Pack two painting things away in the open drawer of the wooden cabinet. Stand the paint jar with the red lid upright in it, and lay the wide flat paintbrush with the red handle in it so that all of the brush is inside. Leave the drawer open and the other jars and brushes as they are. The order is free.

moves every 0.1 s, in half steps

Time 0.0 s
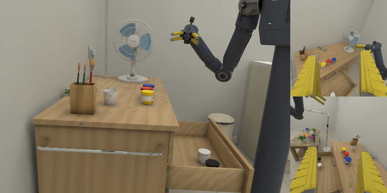C514 R554499578471519406404492528110e632548630 L571455482427525563557471577110e642501390

R500500500500500500478
R494504494503500499500
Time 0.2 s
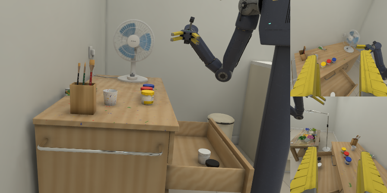C514 R553499578471519406404492528110e632548630 L571455482427525563557471577110e642501390

R487512487506500499500
R473526473510500495500
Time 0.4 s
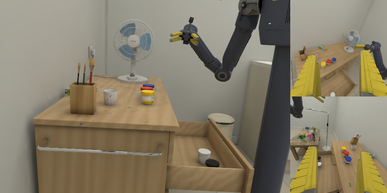C514 R552501576472522407404492527106e631548631 L571455482427525563557471577110e642501390

R459542457516500494500
R446552443522498493500e450490503
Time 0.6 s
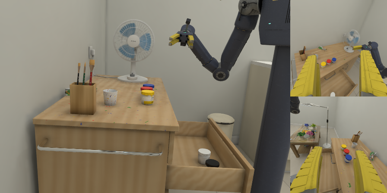C514 R548504572473526408404493526089e627547631 L571455482427525563557471577110e642501390

R441558437525500490500e437488502
R439560436527500491500e431484500
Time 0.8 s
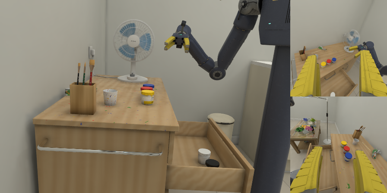C514 R540512564475538411403494525088e620546632 L571455482427525563557471577110e642501390

R439562436527500491500e427484495
R437562435527500491500e424482489
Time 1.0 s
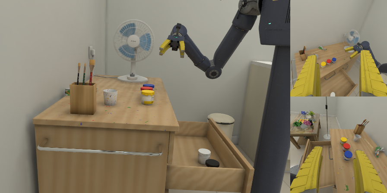C514 R533519557477547415403495524088e613544631 L571455482427525563557471577110e642501390

R437560435527500491500e421480482
R437560435527500491500e418478475
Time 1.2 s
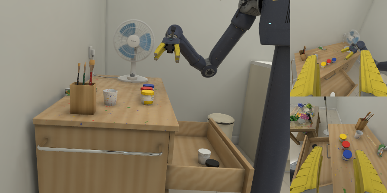C514 R526526550479556420403496523088e604542629 L571455482427525563557471577110e642501390

R437562435527500491500e418478468
R439562436527500491500e420478462
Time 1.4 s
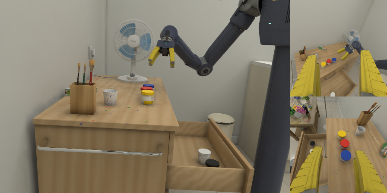C514 R519533542482564426402498522088e595540626 L571455482427525563557471577110e642501390

R439560436527500491500e416466467
R443554441524500492500e417454481
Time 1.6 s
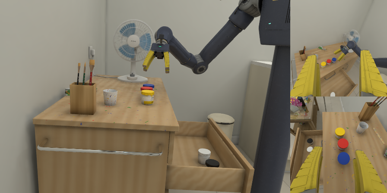C514 R513539536484572432402499521088e586537622 L571455482427525563557471577110e642501390

R451546451520500494500e424450491
R464534464515500495500e443460492
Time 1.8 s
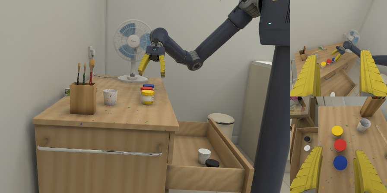C514 R508544531486577438402500521088e578531621 L571455482427525563557471577110e642501390

R476522478509500497500e463474490
R487512487506502499500e480486494
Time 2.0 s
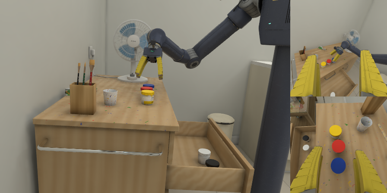C514 R506546529487579440402500521088e573528620 L571455482427525563557471577110e642501390

hold
hold
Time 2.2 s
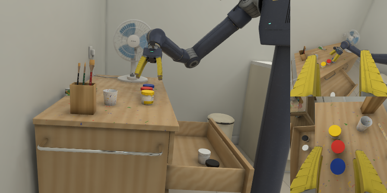C514 R505546528487579440402500522088e572527620 L571455482427525563557471577110e642501390

R500502500
R498512492
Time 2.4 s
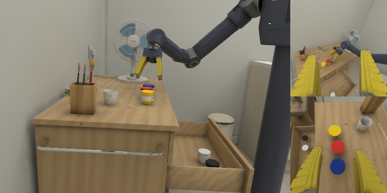C514 R505546528487579440402500522088e572527620 L571455482427525563557471577110e642501390

R498528482
R496548469
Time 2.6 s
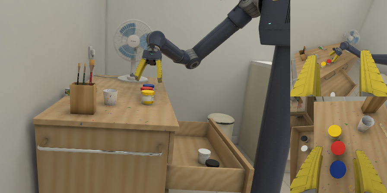C514 R505550526487579440402500522088e573529618 L571455482427525563557471577110e642501390

R495562461500498500500
R495562461e500510474
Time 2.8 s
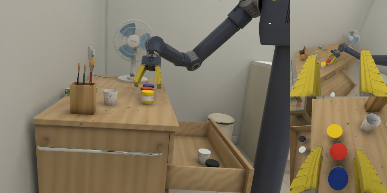C514 R504556522487579440402500521088e573531614 L571455482427525563557471577110e642501390

R495550468
R497534479
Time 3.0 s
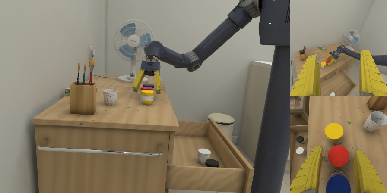C514 R504562518488579440402500521088e573531612 L571455482427525563557471577110e642501390

R500520486
R499508494
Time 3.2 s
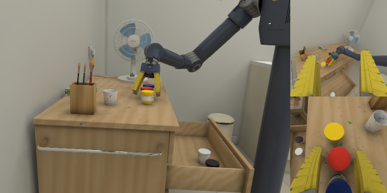C514 R504564517487579440402500521088e573532610 L571455482427525563557471577110e642501390

hold
R500500500
R500500500500500500460
R500500500500500500460
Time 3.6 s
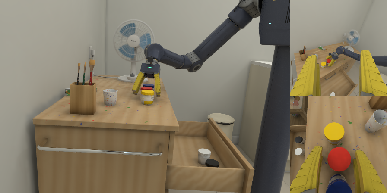C514 R504564517487579440402500521088e574532610 L571455482427525563557471577110e642501390

R500500500500500500460
hold
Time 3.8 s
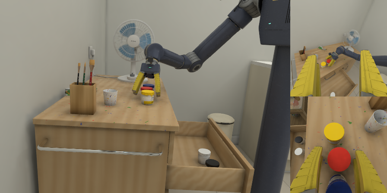C514 R504564517487579440402500521088e573532610 L571455482427525563557471577110e642501390

R500500500500500500460
R500500500500500500460
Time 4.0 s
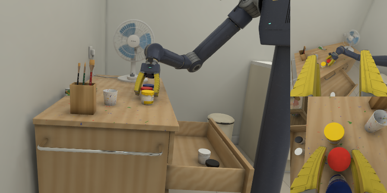C514 R504564517487579440402500521064e574532610 L571455482427525563557471577110e642501390

R500500500500500500460
R500500500500500500460
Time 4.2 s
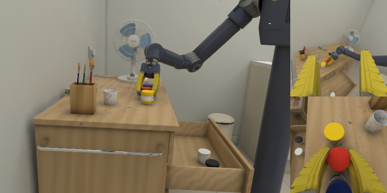C514 R504564517487579440402500521049e573532610 L571455482427525563557471577110e642501390

R500500500500500500490
R500502500500500500490
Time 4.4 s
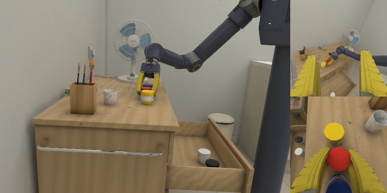C514 R504564517487579440402500521048e573532610 L571455482427525563557471577110e642501390

R500500500500500500490
R500486500
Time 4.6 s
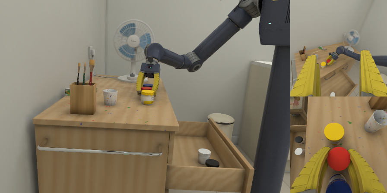C514 R504564517487579440402500521047e573532610 L571455482427525563557471577110e642501390

R503466499
R522442500
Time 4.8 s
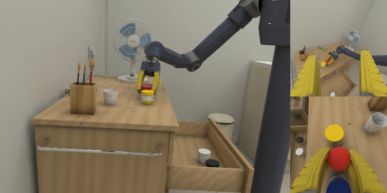C514 R504561517487579440402500521047e572531611 L571455482427525563557471577110e642501390

R542430501
R549444501e505496522
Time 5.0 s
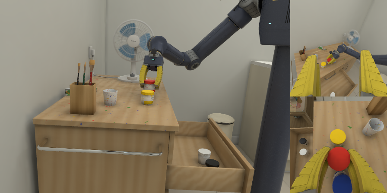C514 R508553517486579440402499521047e572529614 L571455482427525563557471577110e642501390

R542468501
R524488499
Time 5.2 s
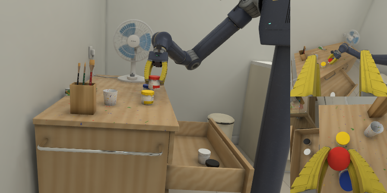C514 R513549517487579440402500521047e573530615 L571455482427525563557471577110e642501390

R507496500
hold
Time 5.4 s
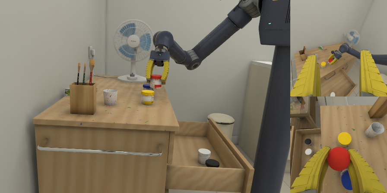C514 R514549517487579440402500521047e573530616 L571455482427525563557471577110e642501390

hold
R515500503500498500500
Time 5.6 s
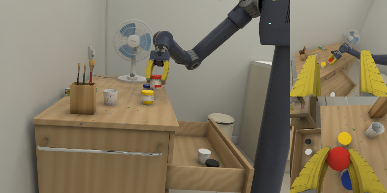C514 R514549517487579440402500521047e573530616 L571455482427525563557471577110e642501390

R533500505500496500500
R559502508500492500500
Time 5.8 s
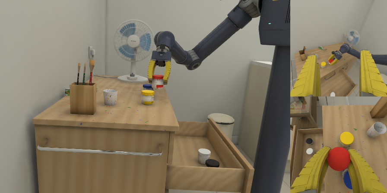C514 R518549517488579440402500520047e574530617 L571455482427525563557471577110e642501390

R583504509500488500500e534514532
R598510511500486500500e544516536
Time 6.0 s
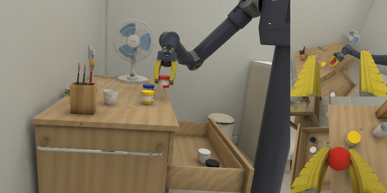C514 R526549518490579440401499516047e578531621 L571455482427525563557471577110e642501390

R605516511498484499500e547516538
R607522512499482497500e547514538
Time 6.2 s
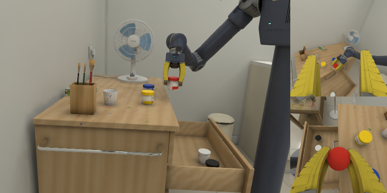C514 R535550519492579439401499512047e583533625 L571455482427525563557471577110e642501390

R605530511501482498500e549514534
R598542511501482498500e550514533
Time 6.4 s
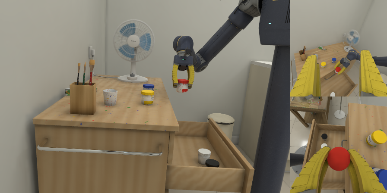C514 R549554521497579439400500504047e589535629 L571455482427525563557471577110e642501390

R593552511498480499500e554514530
R583566509498480499500e555514526
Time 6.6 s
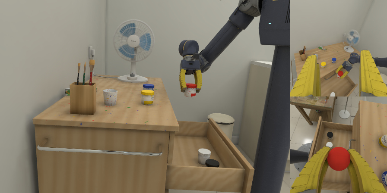C514 R557558521501579439400500498047e595536632 L571455482427525563557471577110e642501390

R571580508500480500500e553516518
R551592507500480500500e545516508
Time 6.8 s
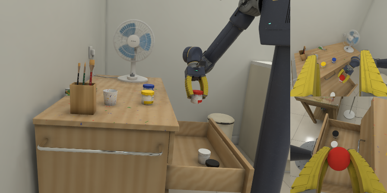C514 R567568522507579439401500489047e601538634 L571455482427525563557471577110e642501390

R536602504501482498500
R518606502501484498500
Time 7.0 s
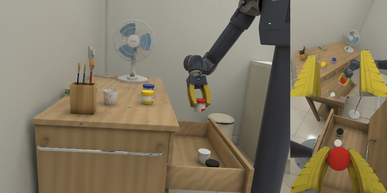C514 R571579523512579440402500482047e605540634 L571455482427525563557471577110e642501390

R506608502502486501500
R501608503502486501500e515518477
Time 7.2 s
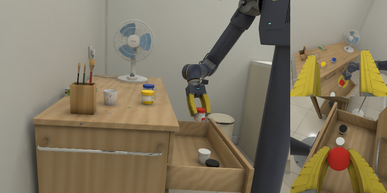C514 R572591523515579440403500476047e606541633 L571455482427525563557471577110e642501390

R502606501500488500500
R502606501500490500500
